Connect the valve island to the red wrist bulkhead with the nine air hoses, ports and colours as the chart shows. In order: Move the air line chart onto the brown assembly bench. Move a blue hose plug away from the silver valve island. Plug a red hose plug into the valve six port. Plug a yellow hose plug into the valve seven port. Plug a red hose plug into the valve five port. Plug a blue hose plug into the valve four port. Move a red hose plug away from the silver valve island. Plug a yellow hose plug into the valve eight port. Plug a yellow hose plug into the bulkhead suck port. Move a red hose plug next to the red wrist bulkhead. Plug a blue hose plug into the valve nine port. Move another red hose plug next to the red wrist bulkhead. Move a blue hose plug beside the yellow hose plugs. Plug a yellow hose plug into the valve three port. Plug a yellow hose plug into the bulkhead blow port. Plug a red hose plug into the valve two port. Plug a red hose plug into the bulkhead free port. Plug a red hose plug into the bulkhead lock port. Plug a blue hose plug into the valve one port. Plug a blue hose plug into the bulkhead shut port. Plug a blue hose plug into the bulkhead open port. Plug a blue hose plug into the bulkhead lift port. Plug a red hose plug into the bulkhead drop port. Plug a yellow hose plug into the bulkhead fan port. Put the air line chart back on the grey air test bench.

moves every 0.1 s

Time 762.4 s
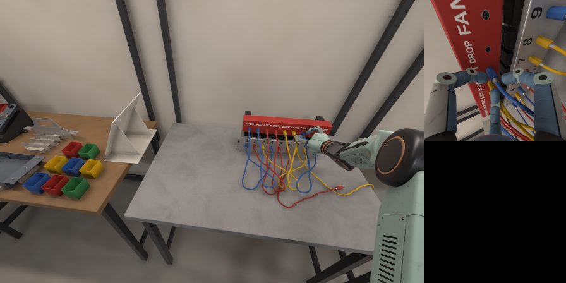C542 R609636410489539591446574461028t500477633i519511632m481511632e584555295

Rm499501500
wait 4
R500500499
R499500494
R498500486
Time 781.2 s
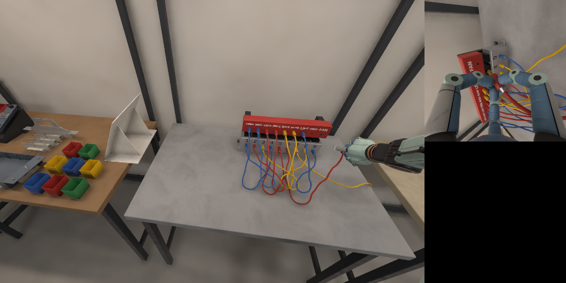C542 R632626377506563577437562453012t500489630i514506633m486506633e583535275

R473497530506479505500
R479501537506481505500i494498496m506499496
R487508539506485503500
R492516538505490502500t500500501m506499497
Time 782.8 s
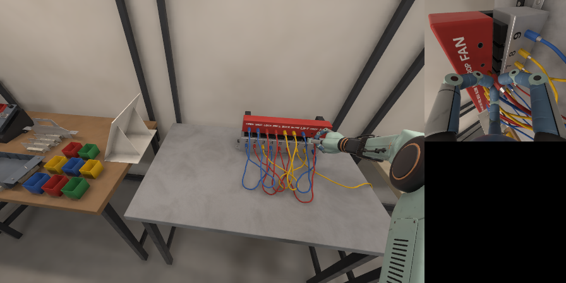C542 R619636405478553582448565444012t500488631i514506633m486506633e591558293

Ri493498496
Rt500501500m506498496
Ri494499496
hold
Ri494499497m506498497
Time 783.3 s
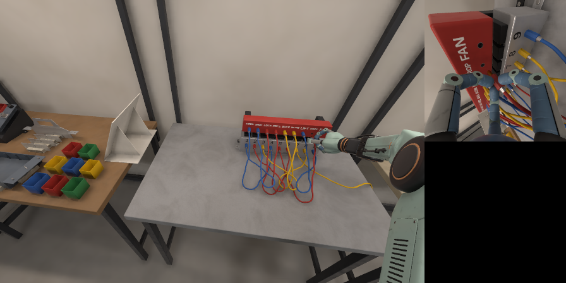C542 R619636405478553582448565444012t500488631i514506633m486506633e591558293

hold
hold
Rt500499500
Rm505498497
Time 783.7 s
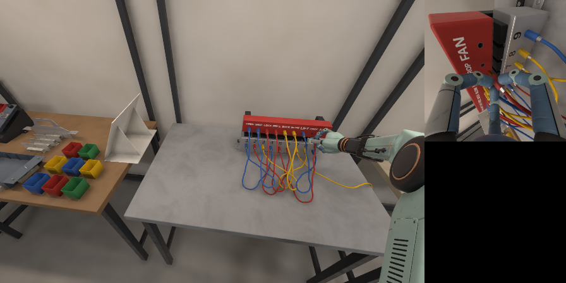C542 R619636405478553582448565444012t500488631i514506633m486506633e591558293

R502499503i495500497
R504498506t500501500
R505498506i494499496m506498496
R504499506t500502499i493498496m507498496
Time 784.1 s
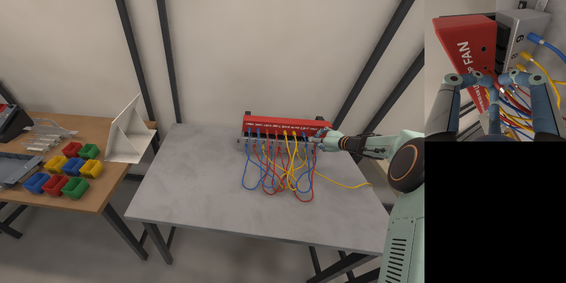C542 R621636407478553582448565444012t500488631i514507633m486506633e591560293

R501499506
R498500506
R497501505t500501500
R497502503
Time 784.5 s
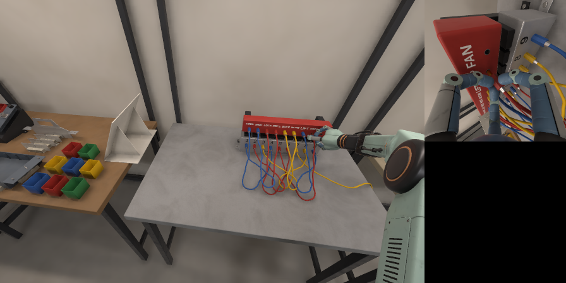C542 R621636409478553582448565444012t500489630i514507633m486506633e591562295

R498501502
R498501502
R499501504
Rm508497495
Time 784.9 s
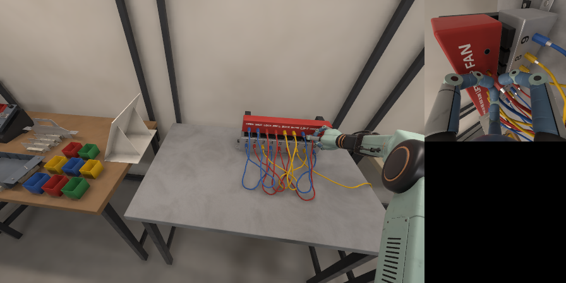C542 R620636410478553582448565445012t500489629i514507633m486506633e591562295

R499500503
Ri492497495
R500500503
hold
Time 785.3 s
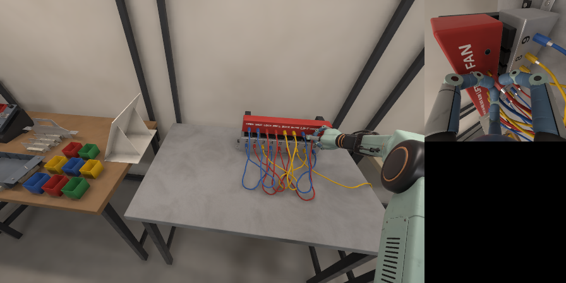C542 R620636410478553582448565445012t500490629i514508633m486506633e591562296

Rt500499502
hold
Rt500500502i490495494m510496493
R500500503t500503500i486492490m515493489
R500500504501500500500t500505498i484491487m517492486
R500499504506504499500t500504499
R501498503512507499500
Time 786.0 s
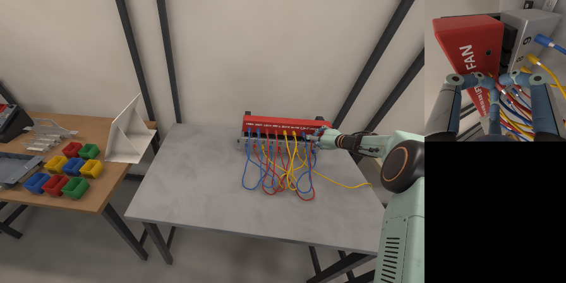C542 R620636411479551583448566446011t500491628i514508633m486507633e591562295

R502497501514509498500i485491488m517493487
R503498501513509498500t500501500
R504498503509506499500t500501501i486491489m516495488
R503499505i487492490m516496489
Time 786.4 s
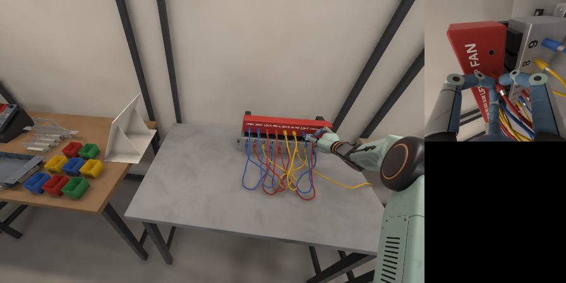C542 R621635411491535593444576466010t500491629i513508633m486505633e589560295

R502499506t500500501
R502499507m515497490
hold
Ri487494491m514497491
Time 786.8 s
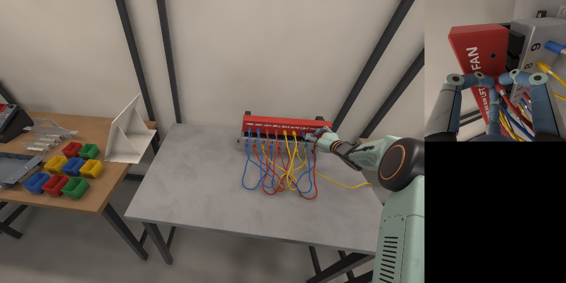C542 R622635412491534594444576467011t500490630i514507633m487505632e589561296

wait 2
Ri493497496m508499496
Rt500499500i499500500m501500500
R500499502t500498500i502501500m498501500
Rt500495500i503502500m496502500
Rt500490501i507505500m492505500
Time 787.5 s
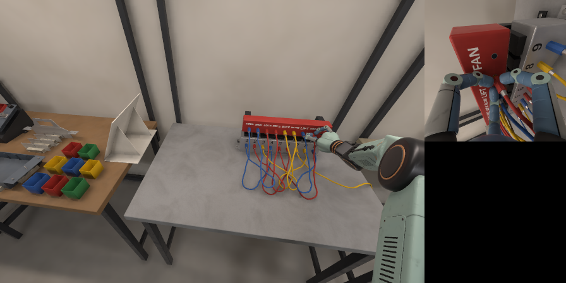C542 R621635412492534594444576467017t500487630i517508633m484507632e589561296

Rt500490502i507505500m494505501
Rt500492502i504504500m497504500
Ri500501500
Rt500497501m500501500
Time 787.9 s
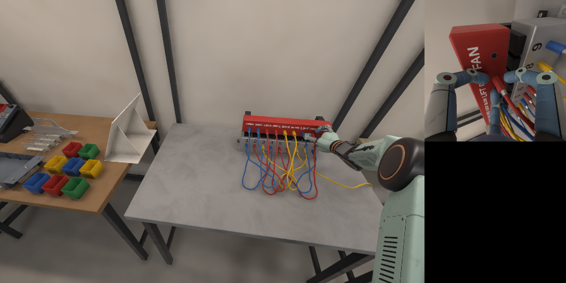C542 R621635412492534594444576467030t500479631i521512633m480511632e589561296

Rt500497501i498499500
Rt500497502
R501500502t500496502
hold
Rt500496502
Rt500496502
hold
Rt500495502
Rt500495503
R500500503
Rt500495503
hold
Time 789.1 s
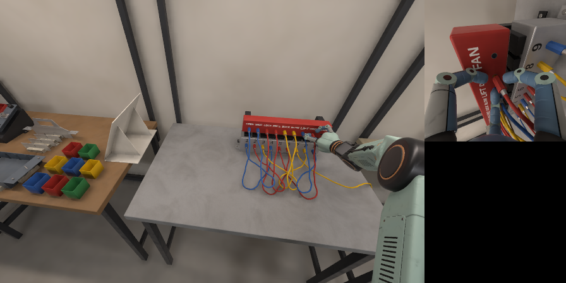C542 R622635413492533594444577468029t500478632i520512633m480511632e589561296

R498502497t500504501i496497500m504498500
R493506486t500505500
R492507483i496497500m504498500
R496503490t500505499i495498500m505498500
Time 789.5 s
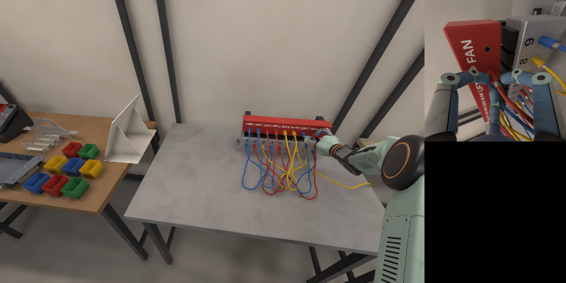C542 R619637408492534594444576468021t500482633i516509633m483508632e588559294

Rt500504500i495498500
Rt500498500i495498500m505499500
R501499502i495497500m505499500
R503497503i500500499m505498500
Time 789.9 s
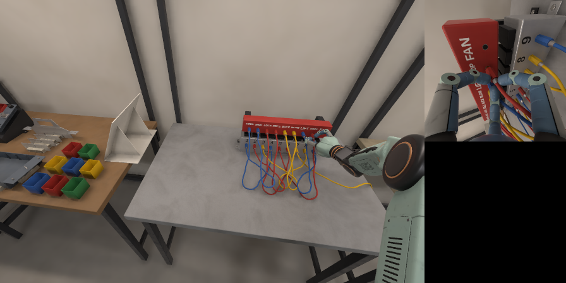C542 R619637407492534594444576467015t500482633i512507633m486507633e588558294

R504496505m505498500
R503498508m505497500
R502500510t500504498i495496497m504497497
R500502512t500505498m503496497
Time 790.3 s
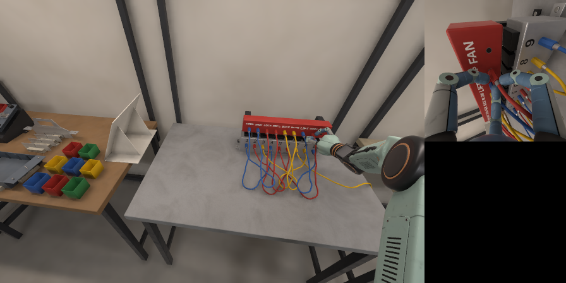C542 R621636410491534594444576467014t500481633i514508632m492507632e589560296

R500502511
R500498510
R500496510
R501495509
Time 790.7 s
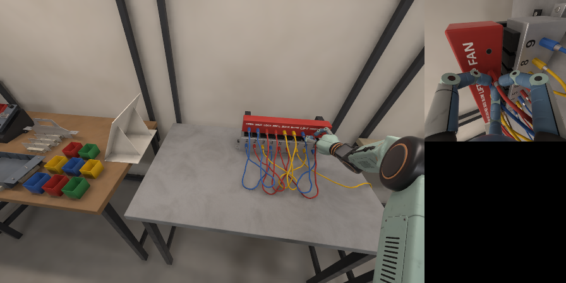C542 R621636411492534594444576467012t500484631i513508631m490506631e589560296

R502497507
R503496506
R504497506i494495498
R504499506
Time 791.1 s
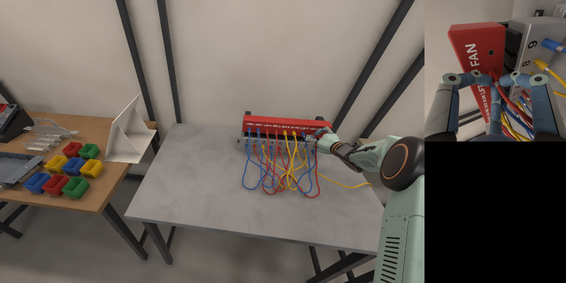C542 R621635411492535593444576467013t500485631i512510632m490508631e589560296

R503501506
R501503506
R500502506
R500500506
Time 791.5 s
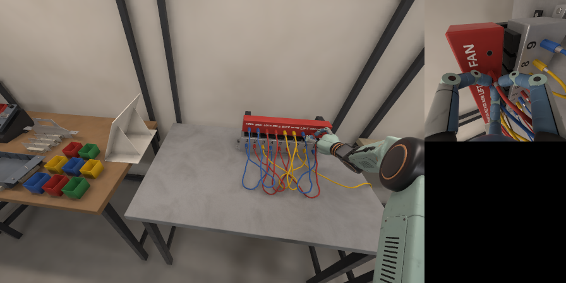C542 R621636411492534594444576467012t500485631i511508632m489506631e589561296

R500499504
R499498501
R499499498
R499499496
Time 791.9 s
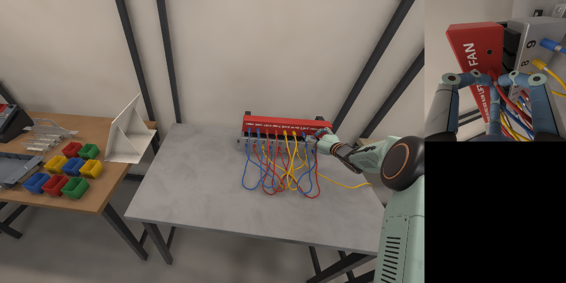C542 R621636410492534594444576467011t500485631i512508632m490506632e589560295

R499499496t500502499
Rt500502498i493497495m505498496
Rt500503498m506498496
R500500499t500504498i491495494m507497496
Rt500504498
Rt500505498i490494493m508496495
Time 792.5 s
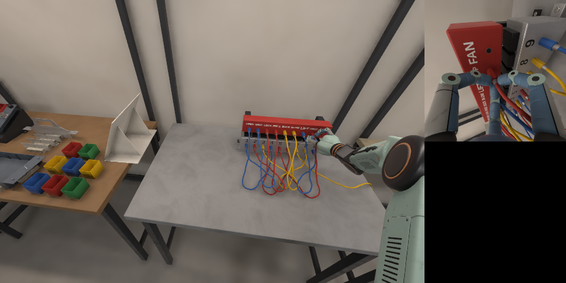C542 R620636409492534594444576467009t500485631i512507633m492504632e589559294

Rt500506497i489494492m509495494
R499501500t500505498i491495493m507497495
R497503500t500500499i498499496m499501498
R496503500t500494501i505503498m491506500
Rt500492502i508505500m488507501
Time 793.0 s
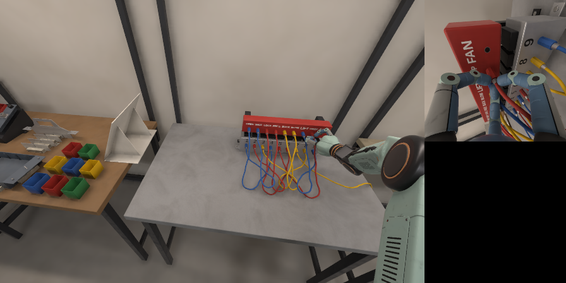C542 R620637409492534594444576467012t500483631i512506631m490505631e588559295

Rt500493501i509506501m489507502
R499500500i506503501m492505502
R499500498t500499500i502501500m493505502
Rm493505502
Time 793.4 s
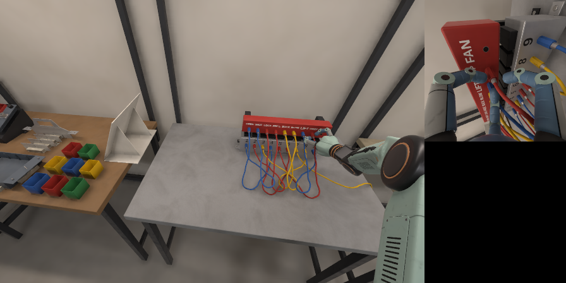C542 R619637408492534594444576467028t500476633i520511633m483509631e588559295

R498500498t500501500m494506502
R498500497m494505502
R499500497m495505502
Rm497504502
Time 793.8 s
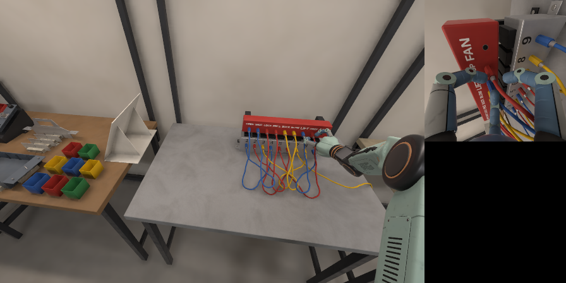C542 R619637407492534594444576467031t500477633i520511633m478512632e588558294

hold
Rm500503501
Rm501502501
hold
Rm501501501
Rm502501500
hold
